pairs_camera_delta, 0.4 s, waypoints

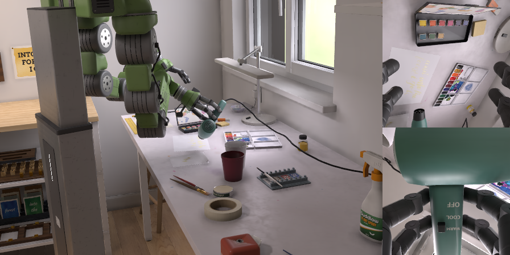R 96 -47 1962, 84 54 0, -16 26 95, 29, tips 18 -22 146, 18 23 146, -18 23 146, -18 -22 146. L -69 -179 2252, 55 81 21, 76 -59 27, 109, tips 19 63 147, 18 -62 147, -18 -63 146, -18 63 147. Base. Camera 649, -5 -96 -27

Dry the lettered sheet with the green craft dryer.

R: position x=+0 y=+4 z=-18 grip=-15 thumb thumb_x=+0 thumb_y=+31 thumb_z=-15 index index_x=+2 index_y=-47 index_z=-29 middle middle_x=+1 middle_y=-47 middle_z=-30 ring ring_x=+2 ring_y=+45 ring_z=-29 | L: position x=+0 y=+0 z=+0 grip=+1 thumb thumb_x=+0 thumb_y=+0 thumb_z=+0 index index_x=+0 index_y=+0 index_z=+0 middle middle_x=+0 middle_y=+0 middle_z=+0 ring ring_x=+0 ring_y=+0 ring_z=+0 | base forward=+0 left=+0 turn_left=+0.0
